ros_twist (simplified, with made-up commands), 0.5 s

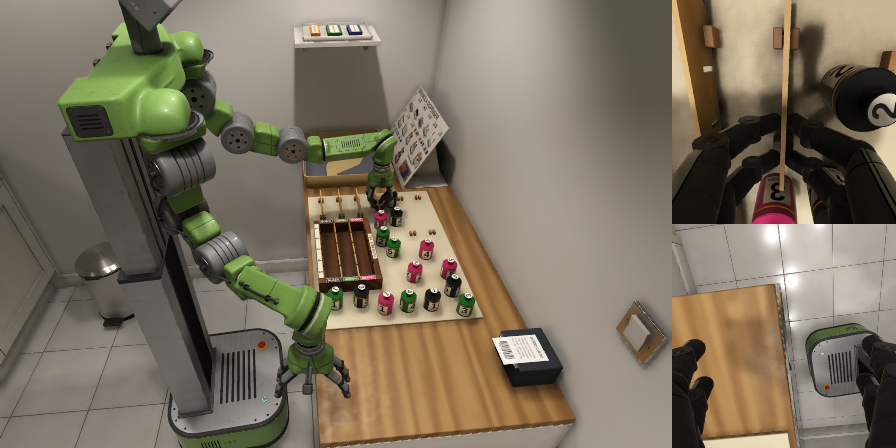R 311 -525 133, 0 0 -100, -98 17 0, 126, tips 18 -74 147, 18 74 147, -18 74 147, -18 -74 147. L 649 204 49, 0 0 -100, 100 -8 0, 2, tips 18 8 147, 18 -9 147, -18 -10 148, -18 8 147. Base. Camera 277 -1020 992, 13 76 -63, 99 -17 0

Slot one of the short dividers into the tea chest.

right_twist: {linear: {x: 0.000, y: 0.000, z: 0.000}, angular: {x: 0.00, y: 0.00, z: 0.00}}
right_gripper: {position: 0.126}
right_thumb: {thumb_x: 0.000, thumb_y: 0.000, thumb_z: 0.000}
right_index: {index_x: 0.000, index_y: 0.000, index_z: 0.000}
right_middle: {middle_x: 0.000, middle_y: 0.000, middle_z: 0.000}
right_ring: {ring_x: 0.000, ring_y: 0.000, ring_z: 0.000}
left_twist: {linear: {x: -0.024, y: -0.050, z: 0.158}, angular: {x: 0.00, y: 0.01, z: 0.45}}
left_gripper: {position: 0.000}
left_thumb: {thumb_x: 0.000, thumb_y: -0.042, thumb_z: -0.026}
left_index: {index_x: 0.000, index_y: 0.055, index_z: -0.036}
left_middle: {middle_x: 0.000, middle_y: 0.059, middle_z: -0.039}
left_ring: {ring_x: 0.000, ring_y: -0.058, ring_z: -0.038}
cmd_vel: {linear: {x: 0.000, y: 0.000}, angular: {z: 0.000}}
